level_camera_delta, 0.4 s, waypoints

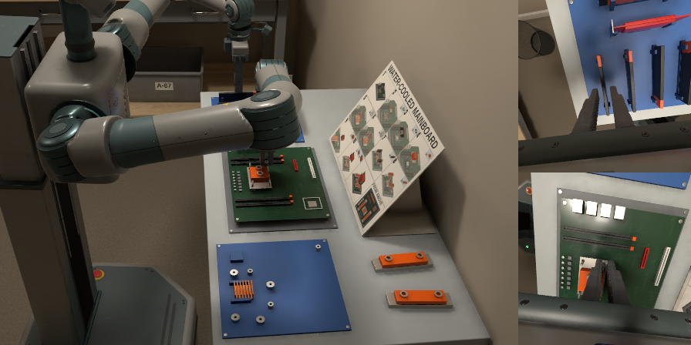R 53 948 1273, 0 100 0, 99 0 10, 11. L -34 940 1654, 0 100 0, 10 0 -99, 23. Base. Camera 1863, 2 61 79, 100 -4 0

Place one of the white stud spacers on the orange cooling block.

R500511499500500500497 L500500500 B500500500
